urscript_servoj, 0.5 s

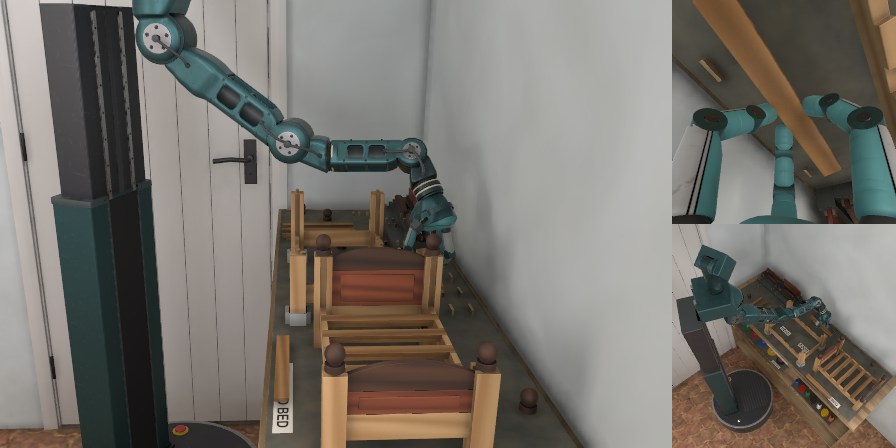R joints -11 47 46 -31 -65 -120, 673 71 92, 6 6 -100, -76 65 -1, 23, tips 0 -16 150, 25 14 153, -12 7 151. Torso joints 770. Base. Camera 863 -1206 580, -30 91 -30, 95 32 2
servoj([-0.1946, 0.8116, 0.8032, -0.5455, -1.1376, -2.0918])
rq_move(216)
set_thumb([0.000, -0.016, 0.150])
set_index([0.025, 0.014, 0.153])
set_middle([-0.012, 0.007, 0.151])
set_torso([0.770])
set_base([0.000, 0.000, 0.0000])

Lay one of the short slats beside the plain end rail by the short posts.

servoj([-0.2161, 0.6862, 1.1289, -0.3829, -1.3476, -1.5126])
rq_move(241)
set_thumb([0.000, -0.014, 0.149])
set_index([0.013, 0.007, 0.148])
set_middle([-0.004, 0.002, 0.146])
set_base([0.000, 0.000, -0.0004])
